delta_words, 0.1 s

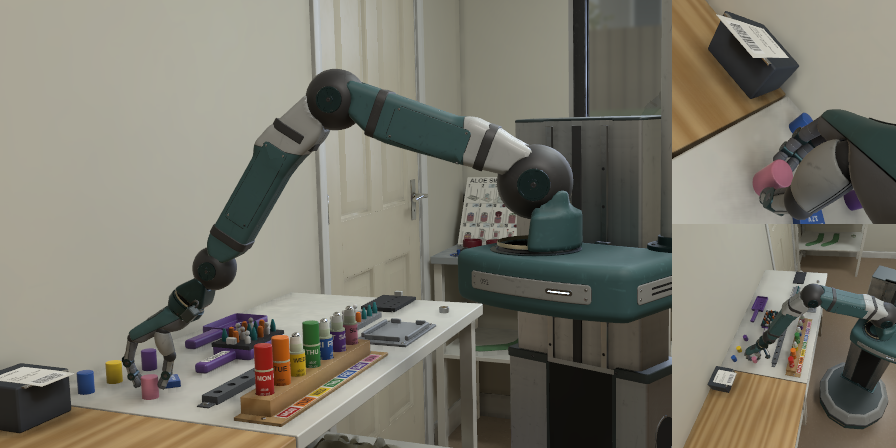R -345 456 1548, -7 100 2, -97 -7 25, 29, tips 15 25 124, 21 68 125, 4 70 125. Base. Camera 487, 0 12 99, 100 4 0

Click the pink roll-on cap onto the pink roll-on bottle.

R near 1 tipaway 0 close 1t500499500i500499500m500501500 B500500500
